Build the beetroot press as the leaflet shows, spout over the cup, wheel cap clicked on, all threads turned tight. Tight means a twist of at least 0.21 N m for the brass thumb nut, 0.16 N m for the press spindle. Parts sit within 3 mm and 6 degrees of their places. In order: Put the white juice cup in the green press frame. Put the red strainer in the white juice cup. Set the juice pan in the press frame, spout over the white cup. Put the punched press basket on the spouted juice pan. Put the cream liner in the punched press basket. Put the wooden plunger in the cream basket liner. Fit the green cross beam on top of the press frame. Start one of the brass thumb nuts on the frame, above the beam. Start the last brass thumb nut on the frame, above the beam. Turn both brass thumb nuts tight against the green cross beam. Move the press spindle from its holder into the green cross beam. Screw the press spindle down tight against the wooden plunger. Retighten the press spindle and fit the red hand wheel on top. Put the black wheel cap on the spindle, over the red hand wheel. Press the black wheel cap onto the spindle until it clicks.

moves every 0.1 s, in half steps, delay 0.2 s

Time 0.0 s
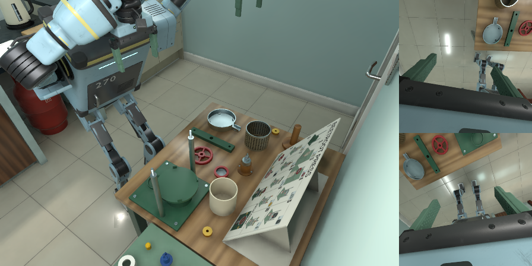C544 R453606436500600501427500432110e392587403 L545600513500600500427500432110e506573574

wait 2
L500500504
L501500509498498499500
L503500514497494501500
L505502521497492501500
L505502526496492500500e493504523
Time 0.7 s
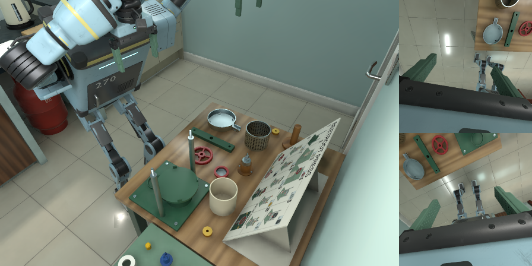C544 R453606436500600501427500432110e392587403 L545600516500600499429499430110e506573576

L504502529496490500500e491504529
L503504536495488502500e494510532
L506508539495488502500e495514536
L506510541492488503500e493518540
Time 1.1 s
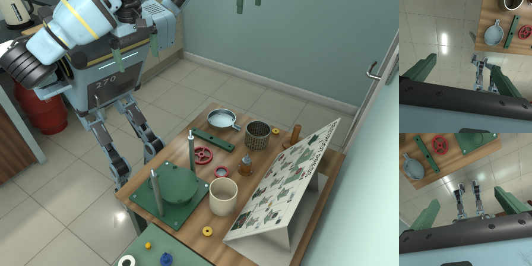C544 R453606435500600501427501432110e392586403 L546601523499600495435496424110e504575582

L502512544492486503500e492522544
L502518546492486505500e494526545
L502522544489486506500e494530545
L501526541489484506500e495534545
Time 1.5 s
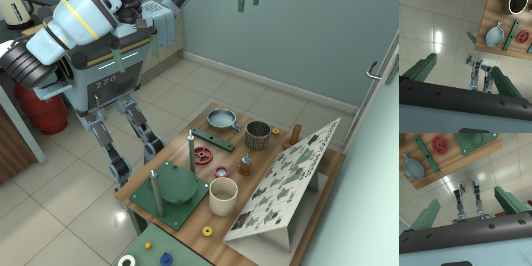C544 R453606435500600501427500432110e392586403 L547603531497599489442490419110e503580592

L498530538488486508500e495540545
L496534533488488508500e496544544
L494540526488488510500e500548539
L493542519489490513500e504552534
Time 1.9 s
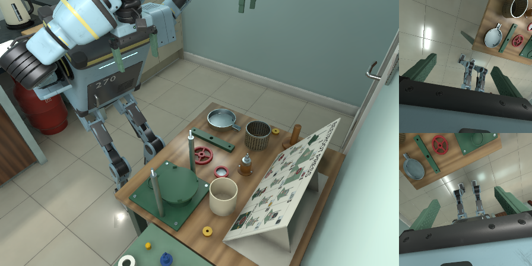C544 R453606436500600501427500432110e392587403 L547610540493598479452479415110e502589602

L491544512488492515500e506556530
L489546502486494514500e508558524
L484548492486496514500
L480546479489498513500
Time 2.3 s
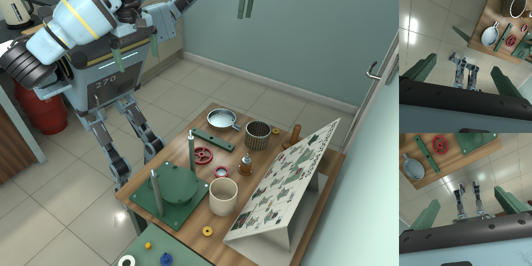C544 R453606435500600501427500432110e392587403 L544621542484593467461464415110e503601609

L477542470489502513500e521562502
L474540462488504515500e526564493
L470536454491506513500e527558487
L465532446493506512500e532554478
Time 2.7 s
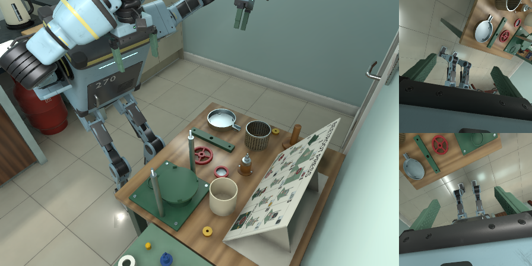C544 R453606436500600501427500432110e392586403 L539630535474588460465452419110e507615610

L461526440495508513500e534554468
L456518436498510512500e537548461
Re498500499 L452512435498512510500e537538454
L449506433500514506500e536528452
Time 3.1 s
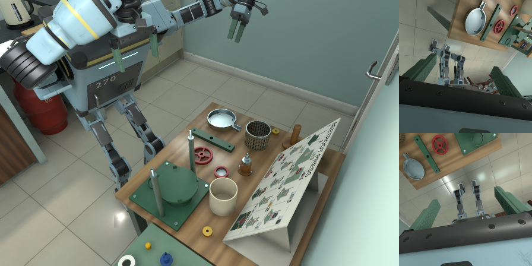C544 R453606436500600501427500431110e392586403 L531635523464584459465447423110e515627603

L440500432503516503500e537520443
L439496436504516501500e536510441
L439494442505516498500e531502441
L438492448508514495500e530492434
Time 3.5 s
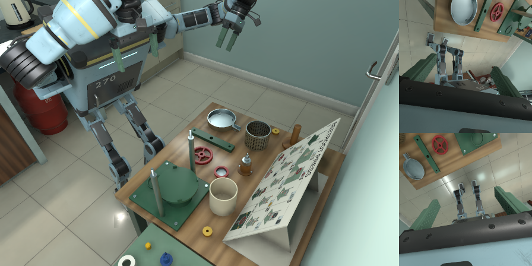C544 R453607435500600501427500432110e392586403 L517636507457584466457448427110e522631590

L439490453507514492500e525482435
L439492457508514490500e521478440
L439490464509514488500e518470443
L442490471509512487500e513464443
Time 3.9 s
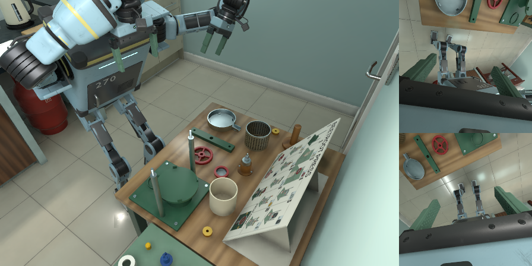C544 R453606435500600501427500432110e392586403 L504634498459588475447455428110e528628576

L445494477510510485500e511464444
L450496481509508482500e504460450
L454496485509508482500e501456453
L459498489509506482500e498456456
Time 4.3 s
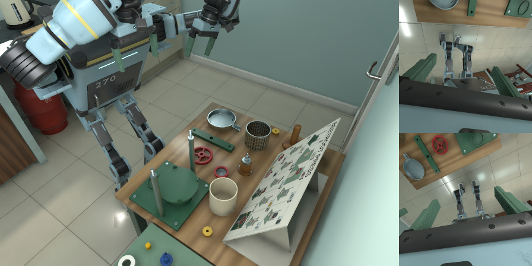C544 R453606435500600501427500432110e392586403 L491632492470594486435469430110e530620564

L464498493509504482500e495454464
L470498495507504481500e492456465
L474500496506504483500e491460469
L477502500506502483500e492466476
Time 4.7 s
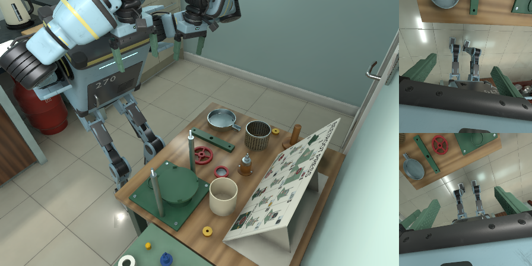C544 R453606436500600501427500432110e392586403 L484632491482598493430482431110e529610555

L480502501506502485500e489464479
L485502501505502487500e490470481
L487502499504500489500e491474484
L491502501504500491500e492478488
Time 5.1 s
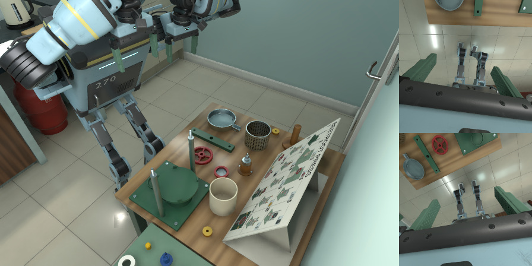C544 R453606436500600501427500432110e392586403 L480633491493600498427494432110e527602550

L493500502503500493500e494482493
L495500502502500494500
hold
hold
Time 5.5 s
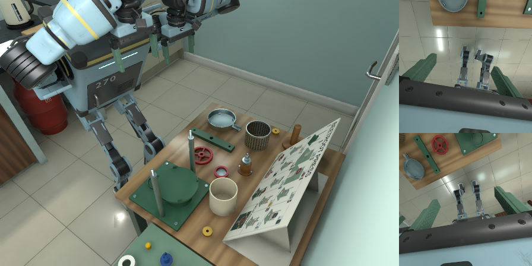C544 R453606436500600501427500432110e392586403 L478633491500600500427500432110e526598548

hold
B501499501
B506495504
B515489509
B524482514
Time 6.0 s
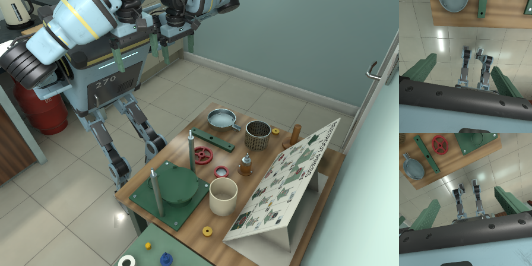C544 R454606435500600501428500431110e392586402 L478633490500600500427500431110e526598547

B531476519
B537472522
B541469525
B543468526
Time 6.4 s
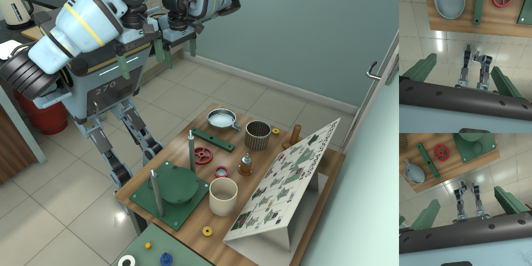C544 R461606420500600501432500427110e401586386 L482633477500600500432500427110e526598538

B543468526
B541469525
B537472523
B532476520
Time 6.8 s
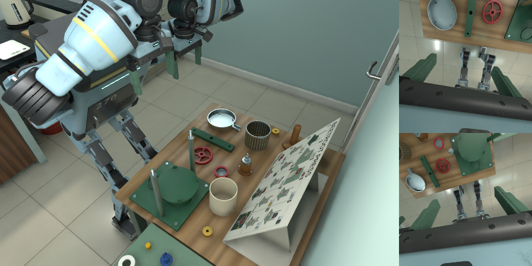C544 R471606404500600501437500422110e415586364 L488633463500600500437500422110e527598526

B526481516
B518486512
B509493506
hold
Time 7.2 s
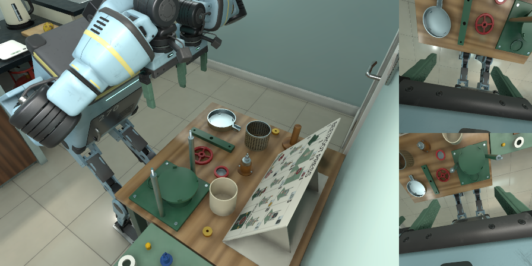C544 R479606393499600501442501419110e425586351 L493633452500600500441500419110e529598518

hold
hold
hold
hold
